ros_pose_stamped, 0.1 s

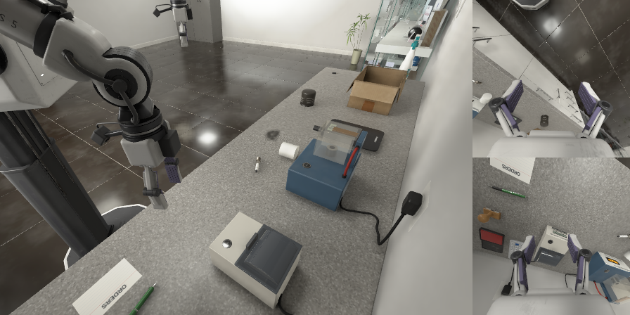R 530 -529 226, 5 -4 -100, 33 95 -2, 60. L 564 247 330, 0 0 -100, 0 100 0, 96. Camera 627 -856 545, 10 78 -62, 99 -15 -3
right_pose: {position: {x: 0.5303, y: -0.5290, z: 0.2258}, orientation: {x: 0.165, y: 0.986, z: -0.016, w: 0.029}}
right_gripper: {position: 0.0600}
left_pose: {position: {x: 0.5642, y: 0.2473, z: 0.3297}, orientation: {x: 0.000, y: -1.000, z: -0.002, w: 0.001}}
left_gripper: {position: 0.0960}

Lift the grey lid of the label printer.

right_pose: {position: {x: 0.5853, y: -0.5466, z: 0.2043}, orientation: {x: 0.241, y: 0.969, z: -0.023, w: 0.054}}
left_pose: {position: {x: 0.5636, y: 0.2472, z: 0.3300}, orientation: {x: 0.000, y: -1.000, z: 0.000, w: 0.000}}
